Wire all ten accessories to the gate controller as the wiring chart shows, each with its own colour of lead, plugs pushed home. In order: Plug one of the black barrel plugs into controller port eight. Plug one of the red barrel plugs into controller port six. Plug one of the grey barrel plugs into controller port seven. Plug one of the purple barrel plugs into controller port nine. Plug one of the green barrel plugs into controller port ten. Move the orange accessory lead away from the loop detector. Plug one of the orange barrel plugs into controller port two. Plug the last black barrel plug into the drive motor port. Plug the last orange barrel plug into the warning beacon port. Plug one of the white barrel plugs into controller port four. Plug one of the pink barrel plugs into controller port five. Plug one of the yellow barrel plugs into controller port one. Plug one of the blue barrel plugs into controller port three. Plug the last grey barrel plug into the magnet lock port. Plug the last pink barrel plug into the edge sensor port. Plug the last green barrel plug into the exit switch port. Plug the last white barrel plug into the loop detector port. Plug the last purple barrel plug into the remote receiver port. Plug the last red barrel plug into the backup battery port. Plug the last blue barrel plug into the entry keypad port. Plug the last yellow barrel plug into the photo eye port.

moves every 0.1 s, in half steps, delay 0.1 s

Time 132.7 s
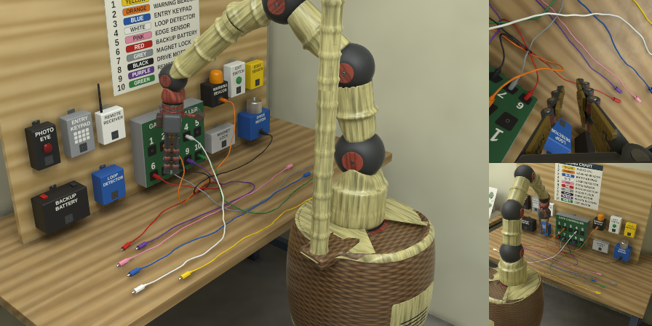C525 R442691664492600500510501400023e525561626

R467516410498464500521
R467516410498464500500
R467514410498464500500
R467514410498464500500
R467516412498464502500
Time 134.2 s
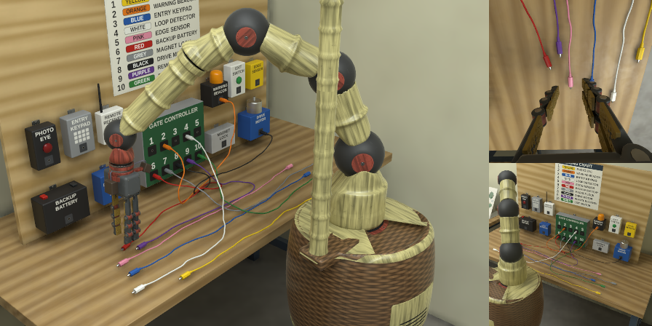C525 R416710603495600495577501436044e502574603

hold
R502496500500500500500
hold
hold
hold
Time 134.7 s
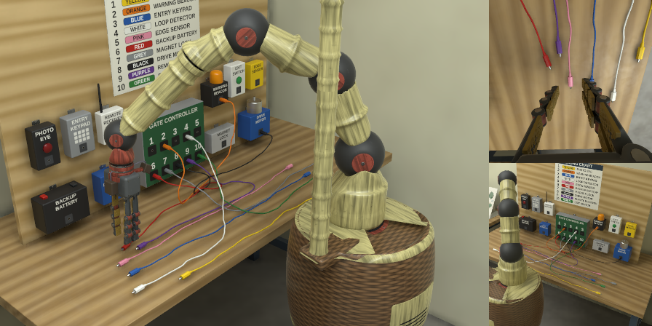C525 R416709602495600495577501436045e502574603

hold
R504494499
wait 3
R504518499500500500479
R504542501500498500500
R504560501
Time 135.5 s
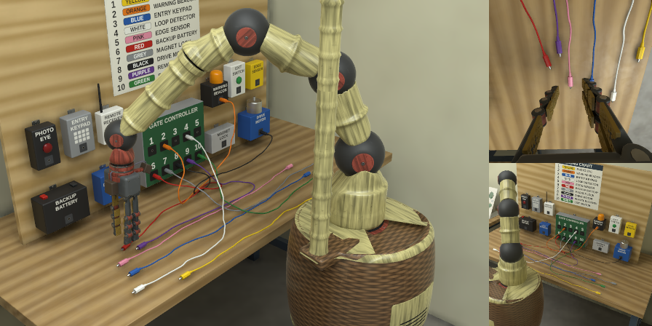C525 R416711602495600495577501436044e502575603

R502562500
R504556499
R504544499
R502528500
R502516500
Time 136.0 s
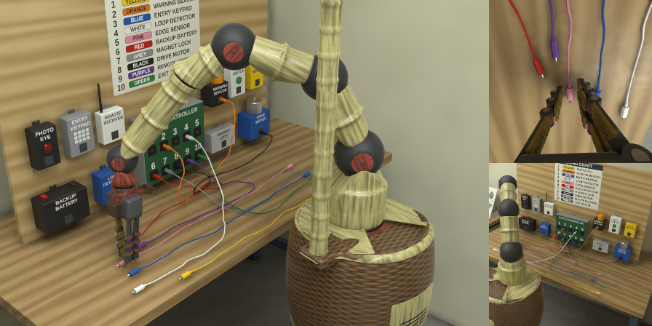C525 R416727603495600495577500437023e495583604

R502506500
hold
hold
R504498501500500500477
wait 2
R504498499
hold
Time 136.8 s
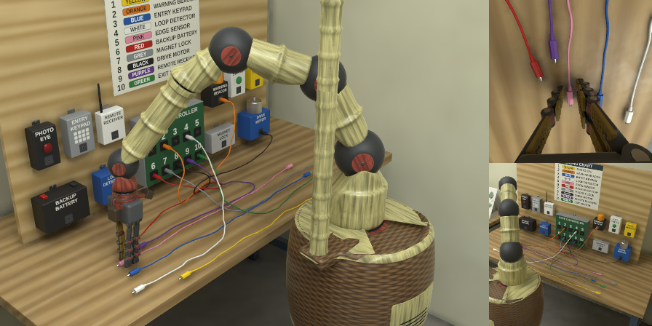C525 R416729603495600495577501436023e494585604

hold
hold
hold
hold
hold
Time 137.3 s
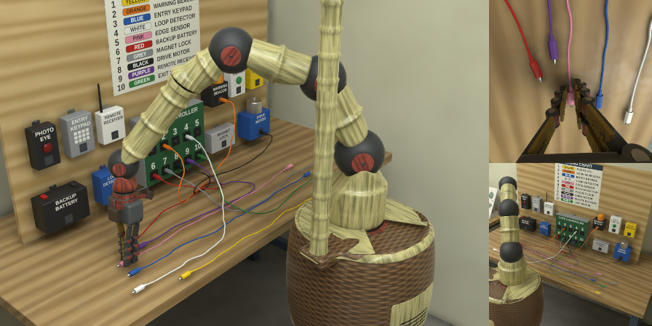C525 R417730603495600495577501436013e494585604

R502480502
R505452505500502502500
R510422511500508502500
R517406519500514500500
R523400527500518498500
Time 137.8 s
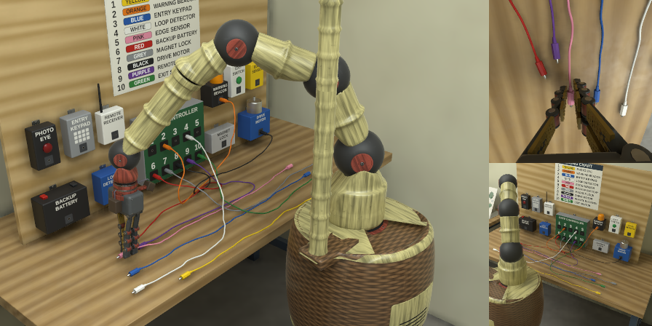C525 R417721604494600495575502434012e499579604

R528400532500524498500
R531402538500528498500
R533404541500528498500
R535406543502528498500
R538408546502528498500
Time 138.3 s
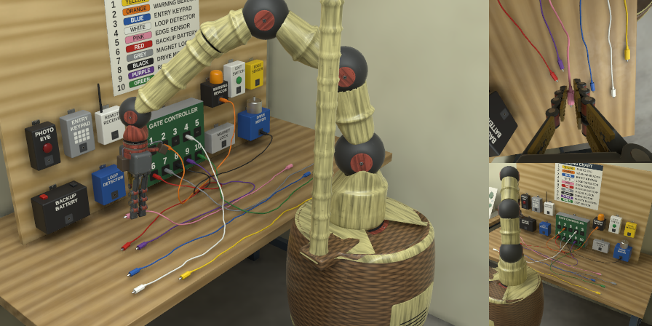C525 R425695613492600496559501419012e515564607

R543412550500528498500
R546416555500528498500
R550422559502528498500
R553426562502528498500
R558436568500530498500
